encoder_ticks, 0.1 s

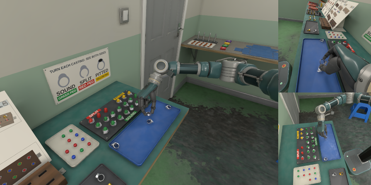R joints 56 62 -60 84 117 -68 -35, 517 -231 74, -29 30 -91, 62 79 6, 11, tips 15 27 124, 15 64 125, 6 44 72, -10 41 64, -21 40 58. Torso joints 667. Base. Camera 322 292 550, 35 -76 -55, -90 -43 1
2683,2755,1371,3008,3385,1275,1645,11,15,27,124,15,64,125,6,44,72,-10,41,64,-21,40,58,667,0,0,2048

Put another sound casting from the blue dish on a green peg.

2675,2730,1388,2947,3483,1236,1736,8,15,29,124,15,62,126,6,44,72,-10,41,64,-21,39,58,667,0,0,2048
